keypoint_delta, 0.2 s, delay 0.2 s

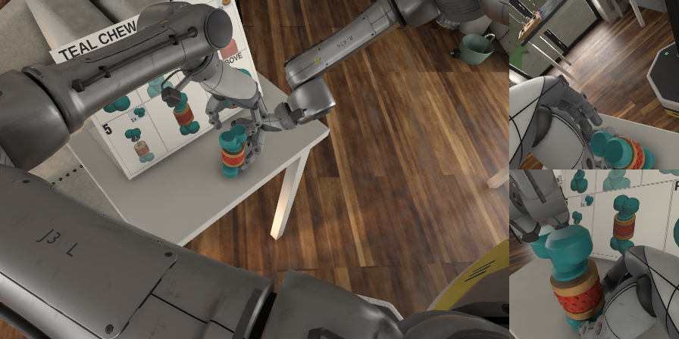R -12 671 455, -37 67 -65, -87 0 50, 12, tips 15 30 134, 17 68 135, 7 48 67, -11 46 60. L -13 532 449, -7 99 8, -100 -7 -3, 46, tips 13 -19 134, 26 -82 136, 7 -82 136, -11 -45 68. Base. Camera 691, 5 84 54, 100 -6 0

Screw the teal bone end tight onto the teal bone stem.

R500500500490500506510500494t501508498i501493498m500499501r500499501 L499501501523507449485495550t500500500i500500500m500500500r500501503 B500500500
